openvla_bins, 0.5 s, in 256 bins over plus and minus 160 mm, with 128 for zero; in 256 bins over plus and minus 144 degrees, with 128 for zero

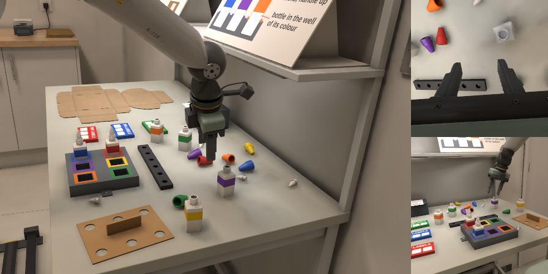R 3 23 837, 1 75 66, 28 63 -72, 52. Base. Camera 465, 5 -92 -39

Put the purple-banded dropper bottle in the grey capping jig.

159 144 121 118 121 116 122 128 128 128
